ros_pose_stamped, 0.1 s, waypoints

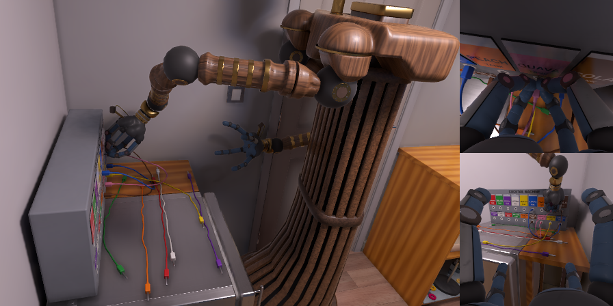R 318 -182 155, 88 45 17, 44 -59 -68, 195, tips 0 -110 179, 109 0 179, 0 109 179, -109 0 179. L 819 -47 163, 64 26 -72, 74 -48 48, 6, tips 0 11 173, 10 0 172, 5 -15 175, -17 4 175. Base. Camera 485 1170 810, -11 -88 -45, -99 7 10
right_pose: {position: {x: 0.3180, y: -0.1818, z: 0.1549}, orientation: {x: -0.637, y: 0.092, z: -0.624, w: 0.444}}
right_gripper: {position: 0.1954}
right_thumb: {thumb_x: 0.0000, thumb_y: -0.1096, thumb_z: 0.1789}
right_index: {index_x: 0.1094, index_y: 0.0000, index_z: 0.1790}
right_middle: {middle_x: 0.0000, middle_y: 0.1094, middle_z: 0.1790}
right_ring: {ring_x: -0.1094, ring_y: 0.0000, ring_z: 0.1790}
left_pose: {position: {x: 0.8185, y: -0.0471, z: 0.1626}, orientation: {x: 0.777, y: 0.506, z: 0.368, w: 0.069}}
left_gripper: {position: 0.0063}
left_thumb: {thumb_x: 0.0000, thumb_y: 0.0111, thumb_z: 0.1725}
left_index: {index_x: 0.0099, index_y: -0.0004, index_z: 0.1722}
left_middle: {middle_x: 0.0052, middle_y: -0.0149, middle_z: 0.1749}
left_ring: {ring_x: -0.0175, ring_y: 0.0036, ring_z: 0.1753}
base: {forward: 0.0000, left: 0.0000, turn_left: 0.000}

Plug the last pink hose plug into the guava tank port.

right_pose: {position: {x: 0.3182, y: -0.1813, z: 0.1549}, orientation: {x: -0.634, y: 0.091, z: -0.626, w: 0.444}}
left_pose: {position: {x: 0.8204, y: -0.0459, z: 0.1623}, orientation: {x: 0.777, y: 0.507, z: 0.367, w: 0.069}}
left_gripper: {position: 0.0043}
left_thumb: {thumb_x: 0.0000, thumb_y: 0.0119, thumb_z: 0.1724}
left_index: {index_x: 0.0108, index_y: -0.0002, index_z: 0.1722}
left_middle: {middle_x: 0.0050, middle_y: -0.0154, middle_z: 0.1746}
left_ring: {ring_x: -0.0184, ring_y: 0.0036, ring_z: 0.1752}
base: {forward: 0.0003, left: 0.0001, turn_left: 0.000}
